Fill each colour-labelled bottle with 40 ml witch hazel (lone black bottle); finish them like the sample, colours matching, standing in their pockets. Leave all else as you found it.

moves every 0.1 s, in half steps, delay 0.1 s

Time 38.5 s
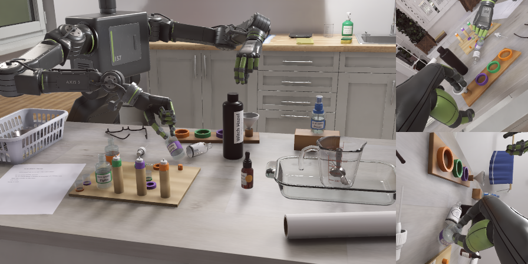C519 R474612568541572444581500559003t516532624i516557625m507544564r490541558l479540552e362572582 L536589634492598481537521591046t515484624i524423625m506423625r490459566l479461560e527567732

R500490504507502505500
R502484500513504508500t501511496i501490496r499501499l500501499e517494494
R502478498518504514500r499501499e523490491
R502476498522506515500t499499502i499502502m499499511r500499509l501498508
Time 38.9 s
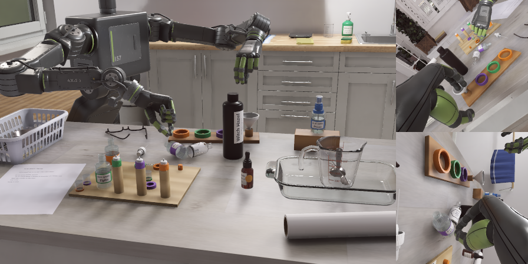C519 R474611568538575446581500558000t515540622i518550623m507545563r490541557l478541552e363571581 L536589634492598481537521591046t515484624i524423625m506423625r490459566l479461560e527567732

R502484502515504510500t500499502i500501502
Rt500501501i500500501
R498496502t500504500m500500503
Rt501505498i501495498
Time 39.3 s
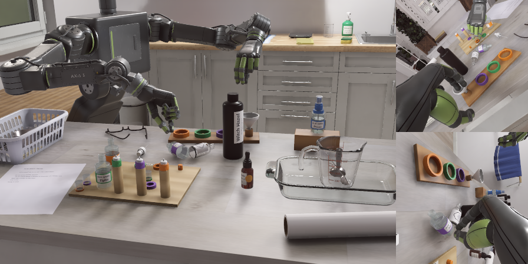C519 R475608568531584455583499556000t515539624i517552626m506544573r490540565l479539559e367570580 L536589634492598481537521591046t515484624i524423625m506423625r490459566l479461560e527567732

Rt501511496i502489496m500500497r500500498l500500498
Rt501507498i501493498m500500497r500500497l501500497
Rt501503499i500497499r500500498l501500498
R500498504t500495502i499508502m500499506r500500499
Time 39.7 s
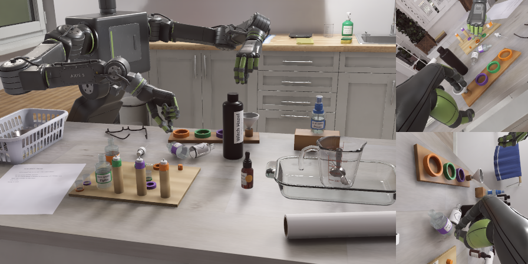C519 R475608568531584455583499556000t515540624i517551625m506544573r490540565l479539558e367570580 L536589634492598481537521591046t515484624i524423625m506423625r490459566l479461560e527567732

Rt500480503i498528504m499505527
Rt499464502i504545501m499528547r500500501l500500501
Rt501461500i505543498m500551545r500500502l500500502
Rt501469497i505524497m501558526
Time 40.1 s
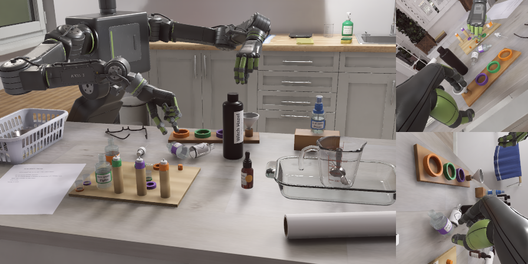C519 R475608568531584455583499556024t514523627i516576629m505548599r490540563l480539557e367570580 L536589634492598481537521591046t515484624i524423625m506423625r490459566l479461560e527567732

Rt501479496r500500502l500500502
Ri503507498m501518500
hold
hold
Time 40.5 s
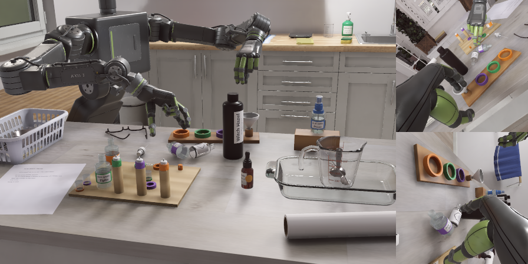C519 R475608568531584455583499556096t515490624i522601626m506605625r490540566l479539560e367570580 L536589634492598481537521591046t515484624i524423625m506423625r490459566l479461560e527567732

R500500504498500498500t500508501i501491501m500491500
R503504506496498497500t500516501i500488501m500488500
R505510507489498493500t500515501i500487500m500488500
R509516511485498490500t500512500i500490499m500488500
